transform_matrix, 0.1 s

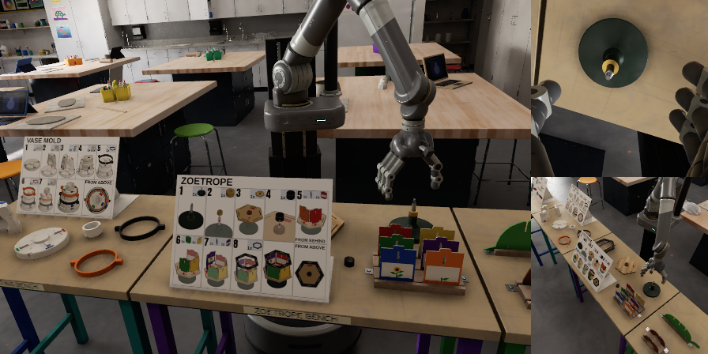R 470 318 158, 0 3 -100, 11 -99 -3, 128, tips 0 -77 177, 30 74 178, 0 74 178, -30 73 178. Base. Camera 1516 -49 673, -91 -5 -40, -2 100 -7
matrix: 0.994 0.108 0.003 0.470 0.107 -0.994 0.031 0.318 0.006 -0.031 -1.000 0.158; gripper: 0.128; thumb: 0.000 -0.077 0.177; index: 0.030 0.074 0.178; middle: 0.000 0.074 0.178; ring: -0.030 0.073 0.178
base: 0.000 0.000 0.000

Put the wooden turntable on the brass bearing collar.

matrix: 0.976 0.167 0.139 0.463 0.154 -0.983 0.095 0.272 0.152 -0.071 -0.986 0.167; gripper: 0.126; thumb: 0.000 -0.078 0.177; index: 0.030 0.074 0.177; middle: 0.000 0.073 0.178; ring: -0.030 0.072 0.178
